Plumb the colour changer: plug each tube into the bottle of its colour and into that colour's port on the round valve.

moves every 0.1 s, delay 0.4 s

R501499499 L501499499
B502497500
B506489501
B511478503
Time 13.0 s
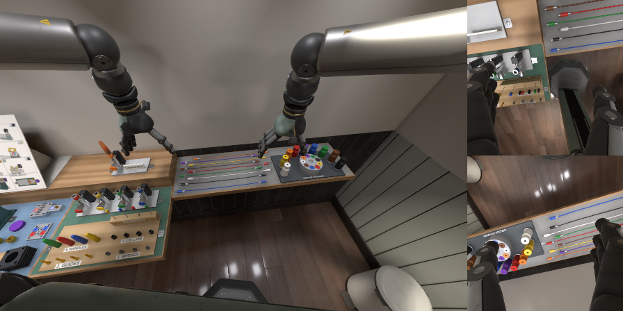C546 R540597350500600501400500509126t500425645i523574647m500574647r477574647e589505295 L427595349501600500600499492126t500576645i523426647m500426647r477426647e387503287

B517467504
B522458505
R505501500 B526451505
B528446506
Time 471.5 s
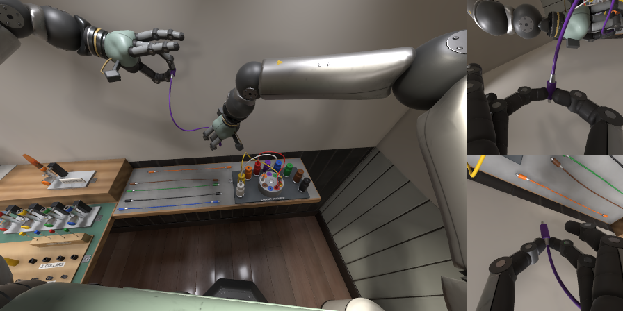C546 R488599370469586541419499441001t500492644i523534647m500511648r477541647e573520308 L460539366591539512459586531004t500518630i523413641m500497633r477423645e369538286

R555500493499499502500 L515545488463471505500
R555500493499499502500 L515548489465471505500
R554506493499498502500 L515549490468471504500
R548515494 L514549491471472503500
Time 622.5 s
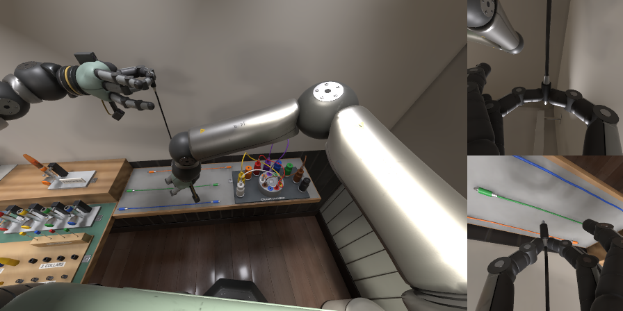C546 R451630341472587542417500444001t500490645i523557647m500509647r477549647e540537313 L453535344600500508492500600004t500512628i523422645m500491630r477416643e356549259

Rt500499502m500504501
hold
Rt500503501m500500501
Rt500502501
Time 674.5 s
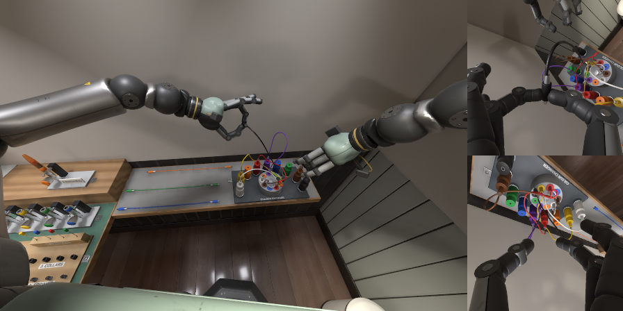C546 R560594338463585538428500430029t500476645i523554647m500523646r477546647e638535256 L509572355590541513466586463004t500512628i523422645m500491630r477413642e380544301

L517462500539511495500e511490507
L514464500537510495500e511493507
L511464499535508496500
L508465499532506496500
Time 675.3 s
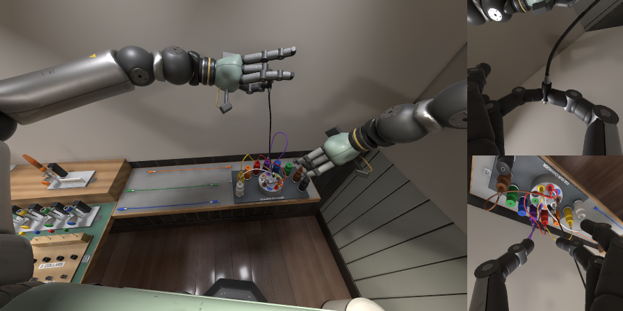C546 R560594338463585538428500430029t500476645i523554647m500523646r477546647e638535256 L524540356598517510481569570004t500512628i523422645m500491630r477413642e387536306

L502465498523502496500
L501470499520502497500
L501478499515501498500
L499485499510500498500
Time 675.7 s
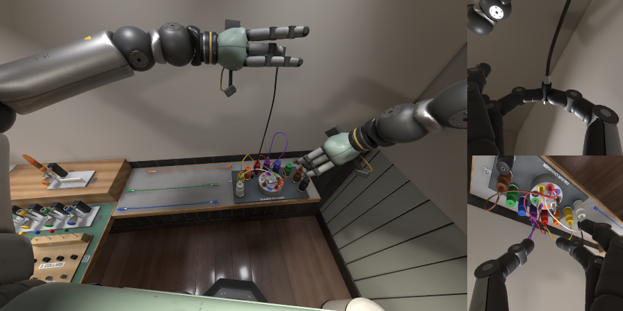C546 R560594338463585538428500430029t500476645i523554647m500523646r477546647e638534256 L526524356599508509489533594004t500512628i523422645m500491630r477413642e390531307

L490493497505500499500
R497499499 L478498496
R486499498500501500500 L462500494
R473499497500502499500 L448501493e468509475
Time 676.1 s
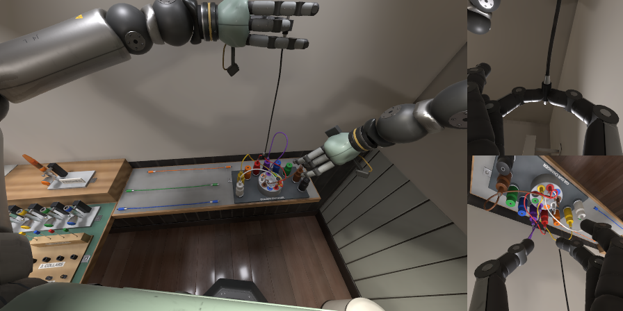C546 R560594338463585538428500430029t500476645i523554647m500523646r477546647e638535256 L527511356600501507493504600004t500512628i523422645m500491630r477413642e392527307

R460499496500503499500 L437501492e463511468
R450498496500504500500 L431501492e463515464
R446499495500504500500 L431502492e467516463
R446499495500504500500 L435503492e472516464
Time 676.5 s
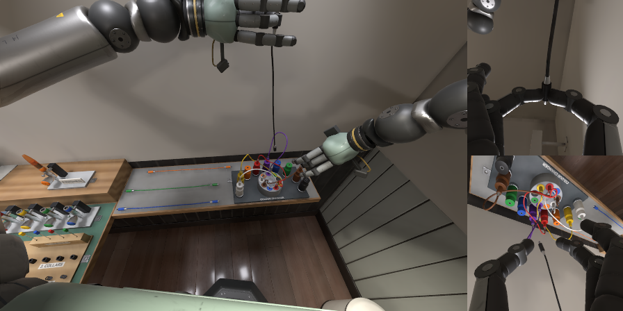C546 R558594338463584538428500431029t500476645i523554647m500523646r477546647e637534258 L519510355600500508492500600004t500512628i523422645m500491630r477413642e385529302

R446499495500505500500 L442503493e478514468
R447499495500505500500 L452503494e484511474
R448500496501504500500 L462507495
R449501497501504501500e447483533 L470511496
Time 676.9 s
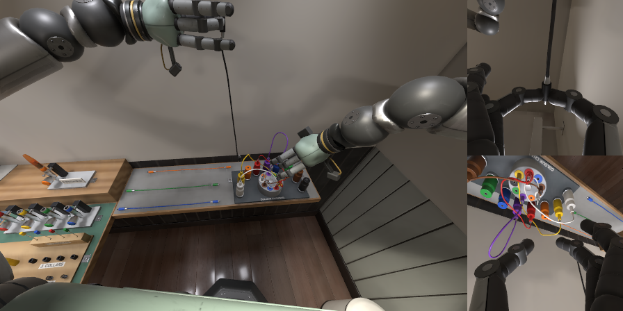C546 R539594337466585540424500435029t500476645i523554647m500523646r477546647e629526273 L491511352600500508492500600004t500512628i523422645m500491630r477413642e370535286

R451504497500503501500e447488529 L475516497
R457507498500502500500 L478519497
R463512499500502500500 L482521497
R468515501 L486520497
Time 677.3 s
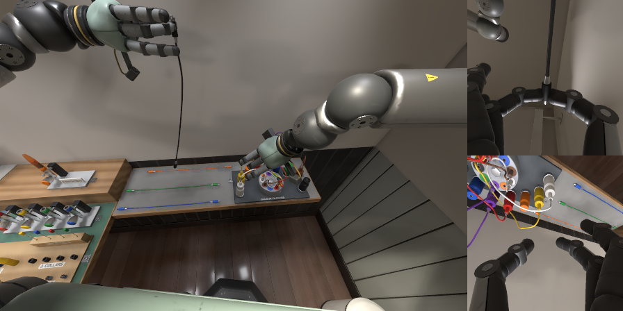C546 R515594335469585543420501440029t500476645i523554647m500523646r477546647e609517291 L469513350600500508492500600004t500512628i523422645m500491630r477413642e362540274

R472516502 L490519498
R475517502 L493519498
R476518502e471510511 L495518498
R478516502e474509509 L495516498
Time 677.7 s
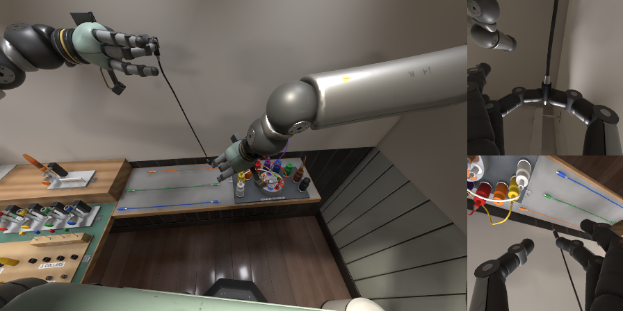C546 R495598335471585544418501443029t500476645i523554647m500523646r477546647e587514302 L458522349600500508492500600004t500512628i523422645m500491630r477413642e359544267

R487509500 L498509498
R497503499
hold
hold
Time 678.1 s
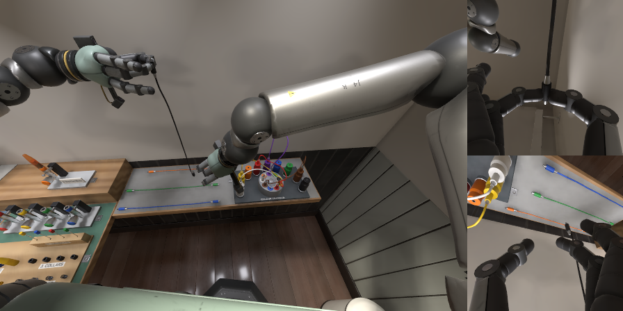C546 R483606336470585544417500444029t500476645i523554647m500523646r477546647e573518308 L454530349600500508492500600004t500512628i523422645m500491630r477413642e357547263

L501499499
hold
hold
R490507500 L500502498
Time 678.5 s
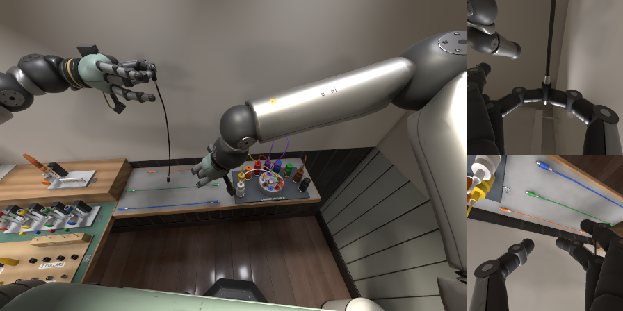C546 R479609337470585544417500444029t500476645i523554647m500523646r477546647e570520309 L453533349600500508492500600004t500512628i523422645m500491630r477413642e357548263

R480515501 L500505498
R475518502
R474518503 L500501499
R475518502
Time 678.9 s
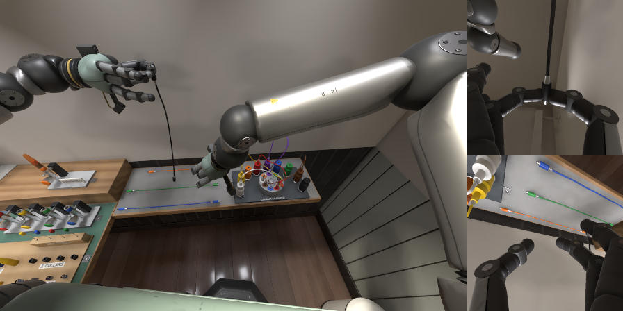C546 R479609337470585544418500443029t500476645i523554647m500523646r477546647e570520309 L453533349600500508492500600004t500512628i523422645m500491630r477413642e357548263

R477517502e474513503 L502499498
R481515502e477510501
R484512501
R491506499
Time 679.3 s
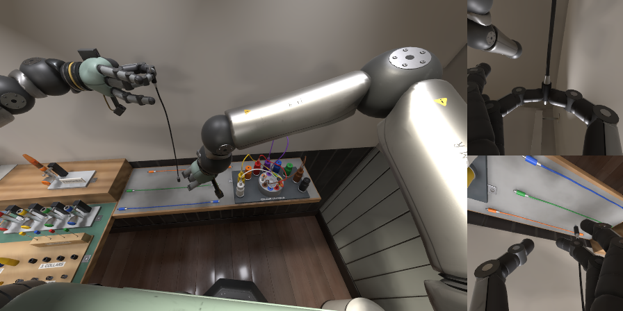C546 R469616338470585544417500444029t500476645i523554647m500523646r477546647e559526312 L452535349600500508492500600004t500512628i523422645m500491630r477413642e357548262

R498501499
hold
hold
hold
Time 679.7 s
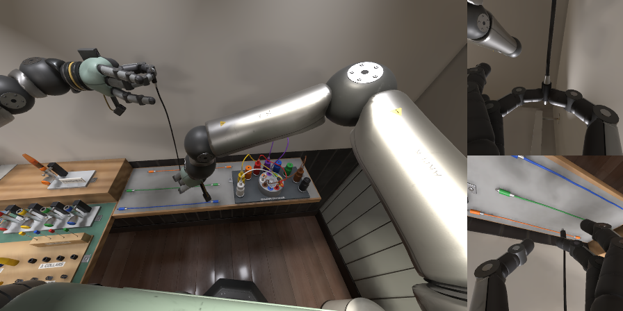C546 R461622339470585544418500443029t500476645i523554647m500523646r477546647e549530313 L452535349600500508492500600004t500512628i523422645m500491630r477413642e357548262

hold
hold
hold
R502499498
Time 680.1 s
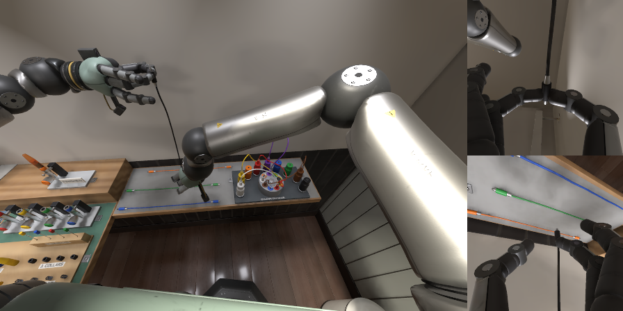C546 R459623340470585544418500443029t500476645i523554647m500523646r477546647e548531313 L452534349600500508492500600004t500512628i523422645m500491630r477413642e357548262

hold
hold
hold
hold
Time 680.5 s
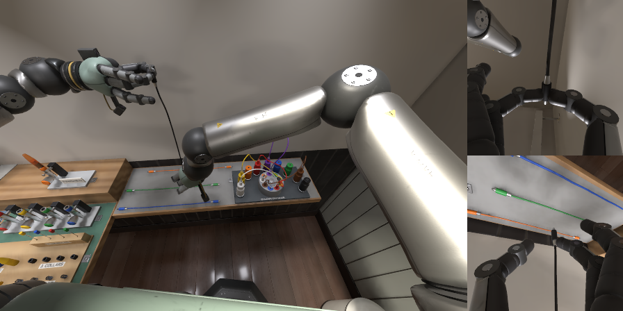C546 R459623340470585544418500443029t500476645i523554647m500523646r477546647e548531313 L452535349600500508492500600004t500512628i523422645m500491630r477413642e357548262

hold
hold
R501499499
hold
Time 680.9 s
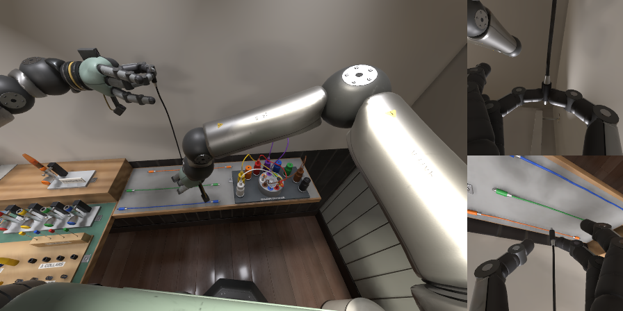C546 R459623339470585544418500443029t500476645i523554647m500523646r477546647e548531313 L452535349600500508492500600004t500512628i523422645m500491630r477413642e357548262

hold
hold
hold
hold
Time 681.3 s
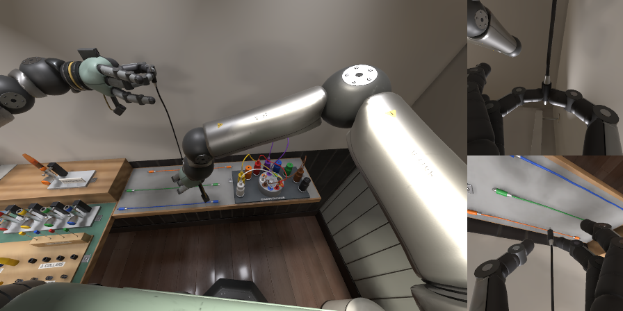C546 R459623339470585544418500443029t500476645i523554647m500523646r477546647e548531313 L452535349600500508492500600004t500512628i523422645m500491630r477413642e357548262

hold
hold
hold
hold
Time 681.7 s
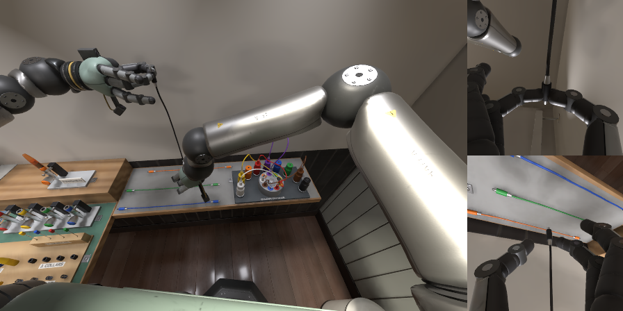C546 R459623339470585544418500443029t500476645i523554647m500523646r477546647e548531313 L452535349600500508492500600004t500512628i523422645m500491630r477413642e357548262

hold
hold
hold
hold
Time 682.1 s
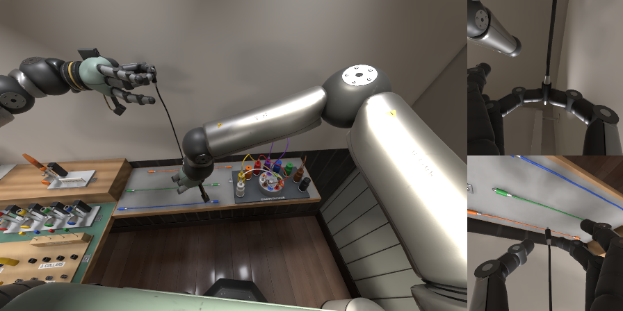C546 R459623339470585544418500443029t500476645i523554647m500523646r477546647e548531313 L452535349600500508492500600004t500512628i523422645m500491630r477413642e357548262

hold
hold
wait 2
R497502503502500501500
R493506507503500501500
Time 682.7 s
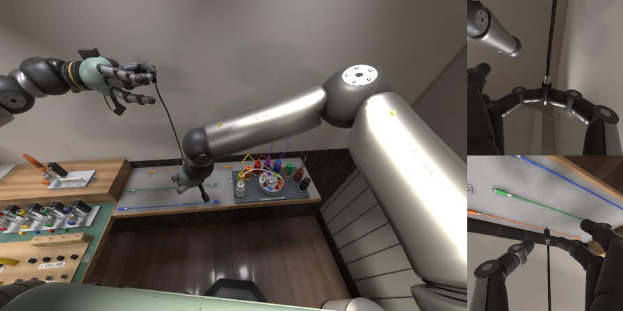C546 R459623339470585544418500443029t500476645i523554647m500523646r477546647e548531313 L452535349600500508492500600004t500512628i523422645m500491630r477413642e357548262

R491508510504500501500
R490508511504500501500
R492507510503500501500
R494505508503500501500
R497503505
